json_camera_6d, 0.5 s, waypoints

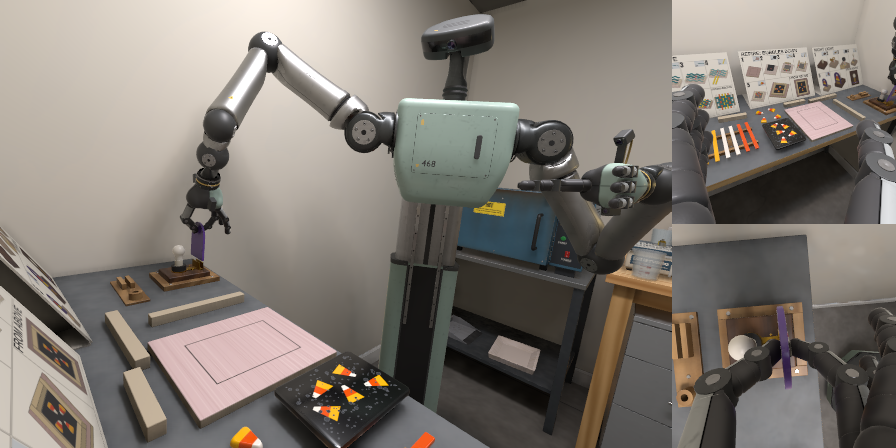R -394 12 889, -37 79 49, 72 -9 69, 1, tips 0 -9 144, 23 77 145, 0 10 146, -23 78 145. L 387 -63 517, -95 5 -32, -32 -13 94, 126, tips 0 76 145, 23 -74 147, 0 -74 147, -23 -74 147. Base. Camera 338, 8 -98 -17
{"right": {"position": [-0.394, 0.012, 0.889], "rotation": [-0.592, -0.606, 0.532, 0.716, -0.093, 0.692], "gripper": 0.001, "thumb": [0.000, -0.009, 0.144], "index": [0.023, 0.077, 0.145], "middle": [0.000, 0.010, 0.146], "ring": [-0.023, 0.078, 0.145]}, "left": {"position": [0.387, -0.063, 0.517], "rotation": [-0.002, -0.990, -0.143, -0.324, -0.135, 0.936], "gripper": 0.126, "thumb": [0.000, 0.076, 0.145], "index": [0.023, -0.074, 0.147], "middle": [0.000, -0.074, 0.147], "ring": [-0.023, -0.074, 0.147]}, "base": [0.000, 0.000, 0.000]}

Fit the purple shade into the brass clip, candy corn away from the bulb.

{"right": {"position": [-0.394, 0.022, 0.891], "rotation": [-0.597, -0.599, 0.534, 0.716, -0.098, 0.691], "gripper": 0.000, "thumb": [0.000, 0.020, 0.125], "index": [0.023, 0.077, 0.145], "middle": [0.000, -0.034, 0.112], "ring": [-0.023, 0.078, 0.146]}, "left": {"position": [0.387, -0.063, 0.517], "rotation": [-0.001, -0.990, -0.142, -0.324, -0.134, 0.936], "gripper": 0.126, "thumb": [0.000, 0.076, 0.145], "index": [0.023, -0.074, 0.147], "middle": [0.000, -0.074, 0.147], "ring": [-0.023, -0.074, 0.147]}, "base": [0.000, 0.000, 0.000]}
